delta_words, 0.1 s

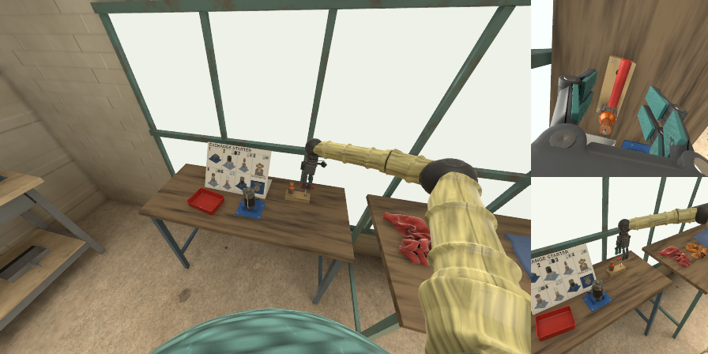R 238 679 759, 0 100 0, -24 0 -97, 71. Camera 825, 0 64 76, 100 0 0

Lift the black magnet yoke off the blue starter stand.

R left 30 up 31 near 7 tipaway 4 tipleft 1 open 11
